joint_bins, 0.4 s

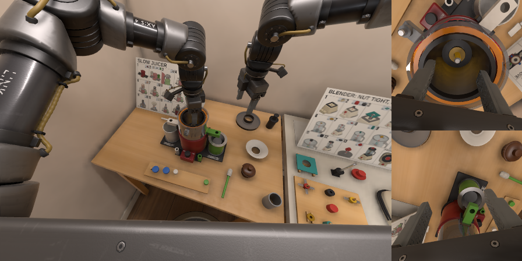R joints 120 20 -121 98 -66 25 -119, 545 -181 286, 0 0 -100, -97 -26 0, 76. L joints 112 -1 -117 88 -64 22 101, 530 22 230, 0 0 -100, 98 21 0, 60. Torso joints 762. Base. Head 1 53. Camera 125 2 669, 60 1 -80, 2 -100 0

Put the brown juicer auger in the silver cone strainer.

111 148 129 183 136 86 164 93 149 152 148 185 121 128 127 139 128 128 128 128 128 128
